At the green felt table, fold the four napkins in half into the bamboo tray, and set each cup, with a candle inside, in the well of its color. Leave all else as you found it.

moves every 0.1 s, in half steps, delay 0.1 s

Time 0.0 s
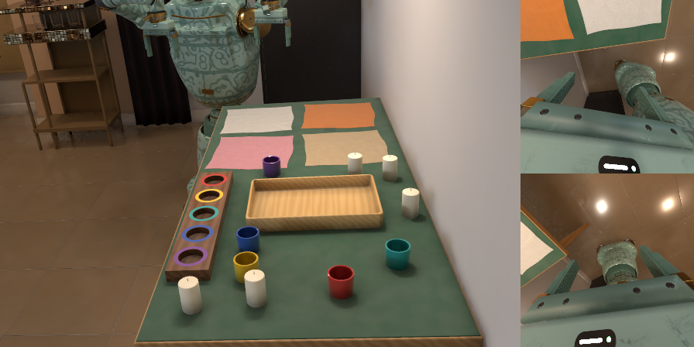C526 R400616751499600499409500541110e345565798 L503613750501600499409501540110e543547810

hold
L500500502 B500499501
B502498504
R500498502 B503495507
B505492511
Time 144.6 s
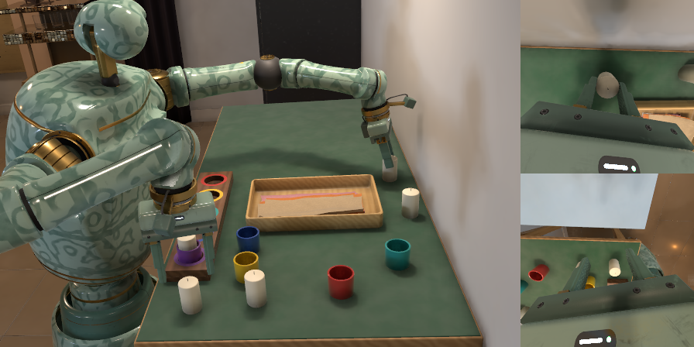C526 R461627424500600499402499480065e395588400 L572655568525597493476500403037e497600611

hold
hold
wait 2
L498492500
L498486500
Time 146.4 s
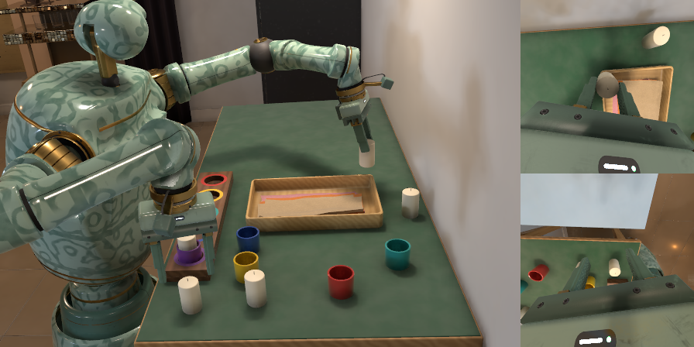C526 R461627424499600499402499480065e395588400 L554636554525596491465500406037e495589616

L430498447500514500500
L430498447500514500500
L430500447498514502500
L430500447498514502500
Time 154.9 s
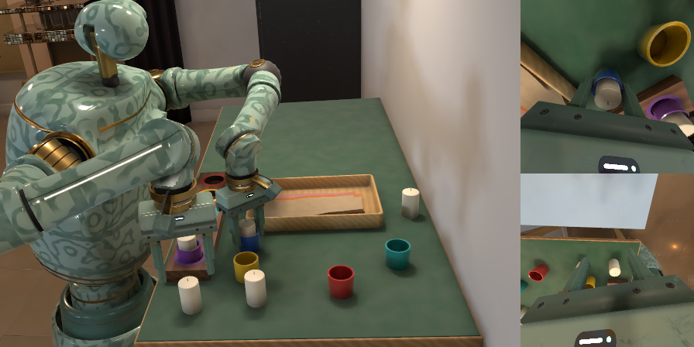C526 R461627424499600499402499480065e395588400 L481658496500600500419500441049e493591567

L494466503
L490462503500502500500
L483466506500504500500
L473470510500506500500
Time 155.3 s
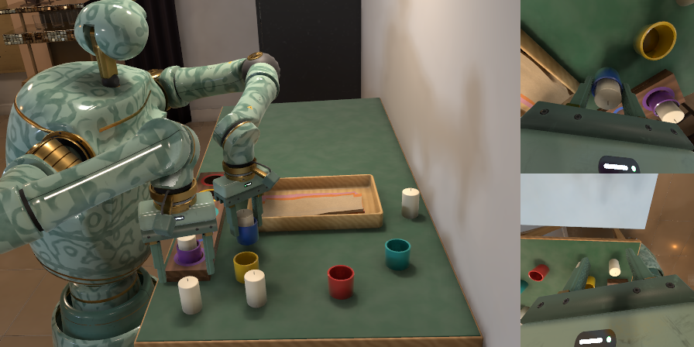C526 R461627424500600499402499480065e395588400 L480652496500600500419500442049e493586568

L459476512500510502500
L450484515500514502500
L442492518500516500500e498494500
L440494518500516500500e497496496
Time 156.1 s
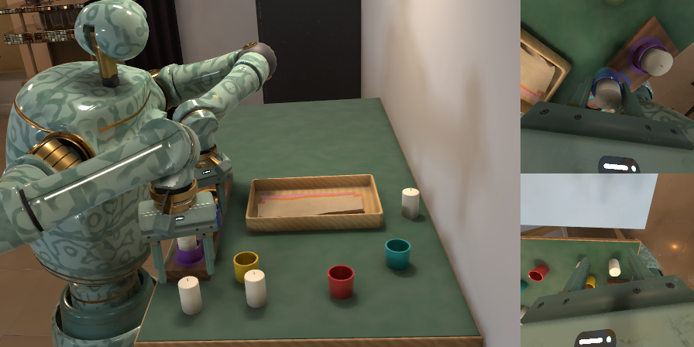C526 R461627424499600499402499480065e395588400 L459647503501600500409501459049e491581567

L473514508500506500500
L482514504500504500500
L488510504
L494506503
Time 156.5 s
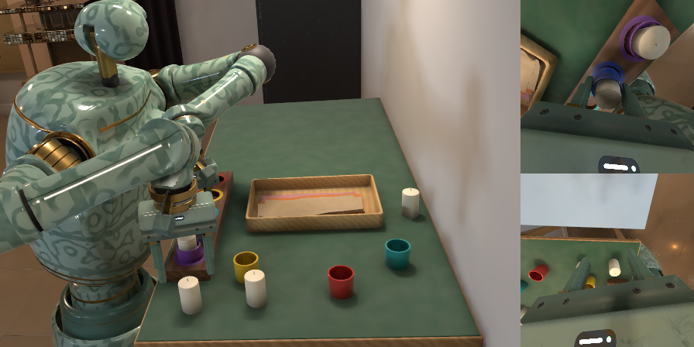C526 R461627424500600499402499480065e395588400 L453649504500600500407500463049e491582565

hold
hold
hold
L500500502
hold
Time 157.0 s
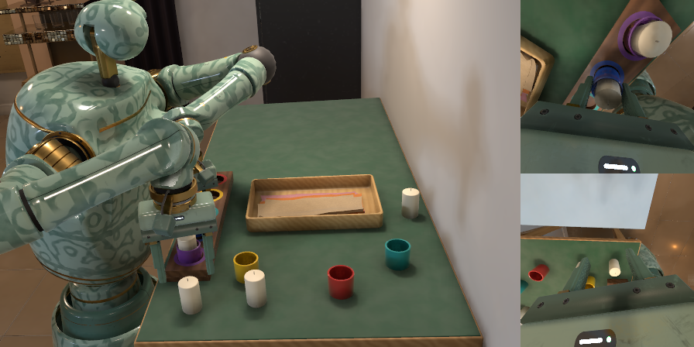C526 R461627424500600499402499480065e395588400 L452651505500600500407500464049e491582565

L498502500
L498504500
L498506500
L498506500
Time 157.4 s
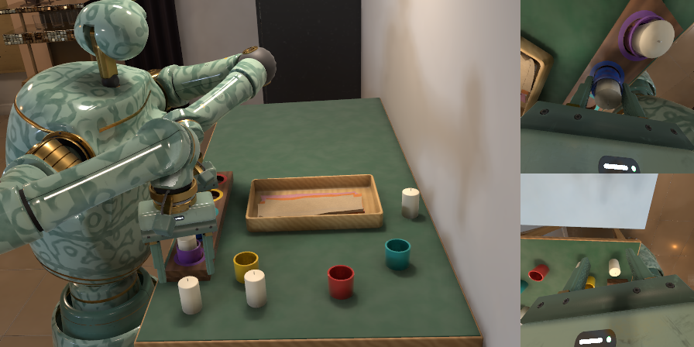C526 R461627424500600499402499480065e395588400 L452652505500600500407500464049e491583565

L500506500
L500506500
L498504500
L498502502
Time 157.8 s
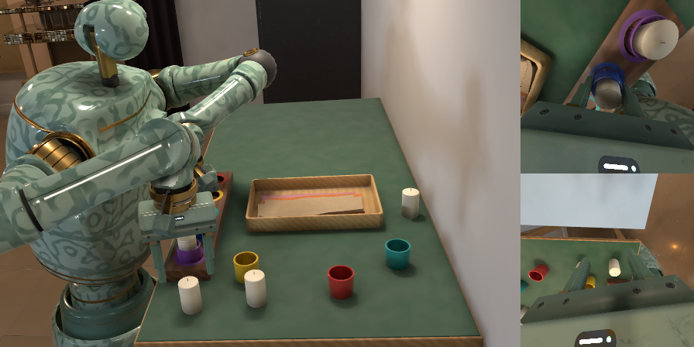C526 R461627424500600499402499480065e395588400 L452654505500600500407500464049e491584565

hold
L500500500
hold
hold
hold
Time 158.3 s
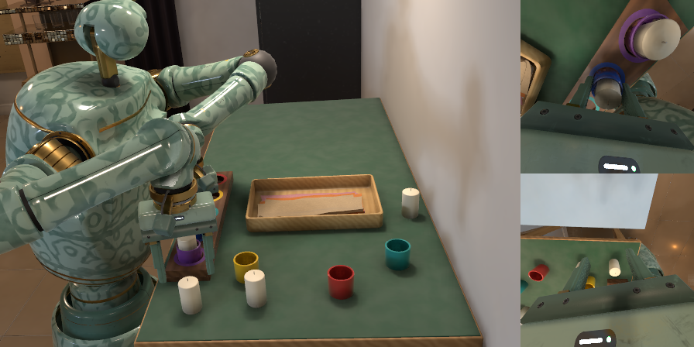C526 R461627424500600499402499480065e395588400 L452654505500600500407500464049e491585565

L498502502
L498504502
L500506500
L500508500
L498506500
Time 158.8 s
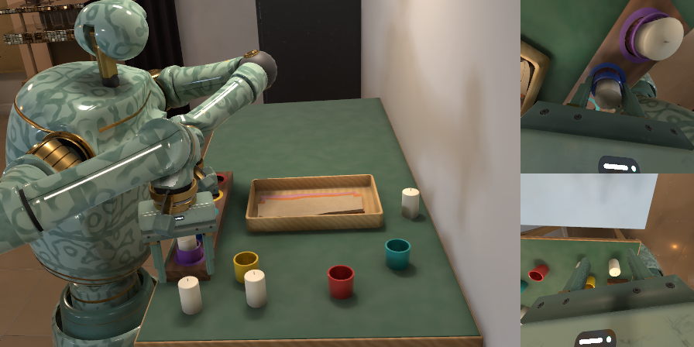C526 R461627424500600499402499480065e395588400 L452655505500600500407500464049e491585565

L498504500
L498504500
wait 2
L498506500500500500515
hold
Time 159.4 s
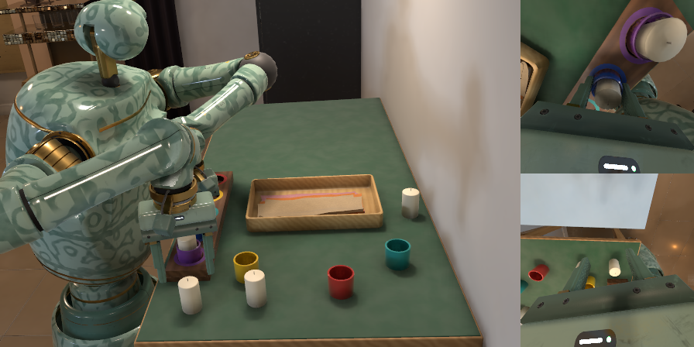C526 R461627424500600499402499480065e395588400 L452656505500600500407500464049e491586564

hold
hold
hold
hold
L500490500
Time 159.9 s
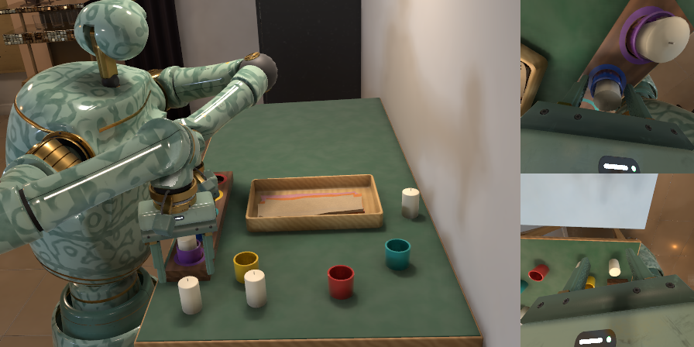C526 R461627424500600499402499480065e395588400 L452657505500600500407500464064e491587564

L500482500
L498476502e498492502
L498470502
L500462500
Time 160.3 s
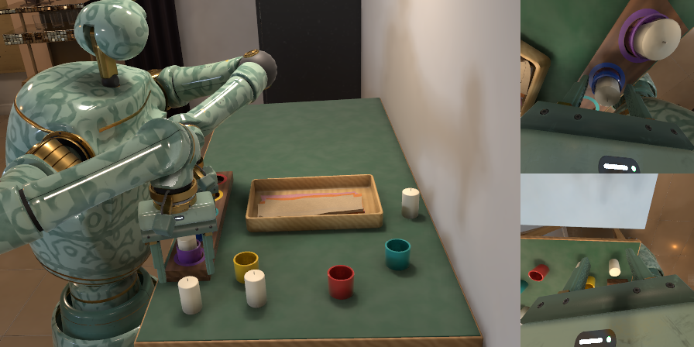C526 R461627424500600499402499480065e395588400 L452654505500600500407500464064e491585565

L500456502
L503456510
L509456519500498500500
L514458530
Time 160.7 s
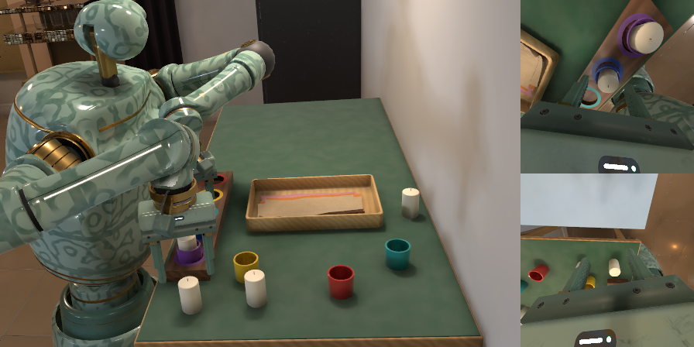C526 R461627424500600499402499480065e395588400 L452645506500600500407500464064e490579567

L518460542500496500500
L524466555502494500500
L531472566502494500500
L534480574500492500500e512496587
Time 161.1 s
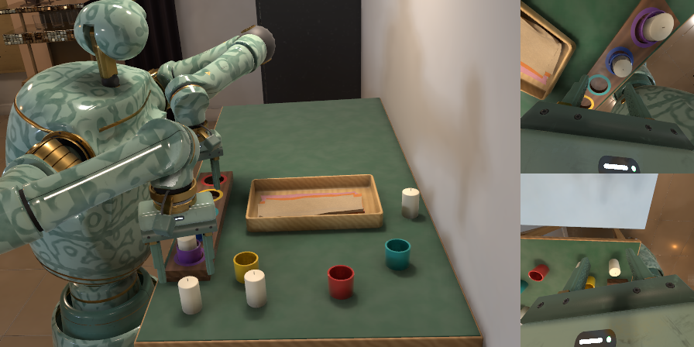C526 R461627424500600499402499480065e395588400 L457636515500600500408500461064e491572578

L533486578500490502500e508504592
L533490582502488502500e503504598
L536492584502488500500
L536494586502488500500
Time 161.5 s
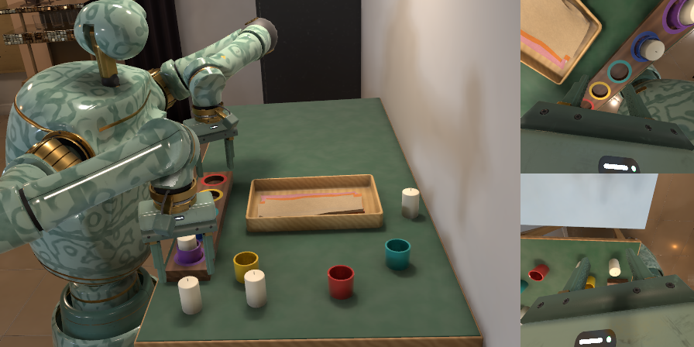C526 R461627424500600499402499480065e395588400 L465632532500600499411499455064e493572599

L536494586502488500500
L536494584500488500500
L538494584500488500500
L536494584502488500500
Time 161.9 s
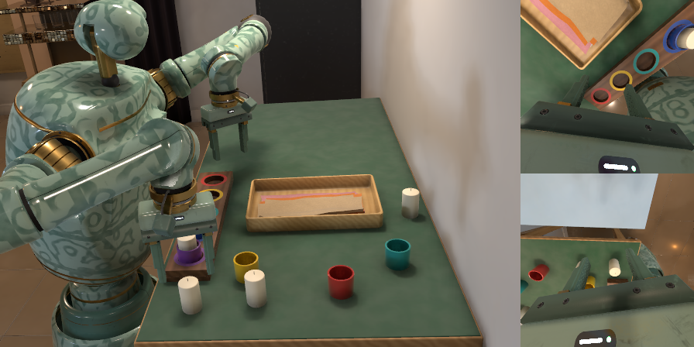C526 R461627424500600499402499480065e395588400 L473631550500600499415499447064e489574622

L536494584502488500500
L537494582502490500500
L537494580502490500500
L532496570502490500500
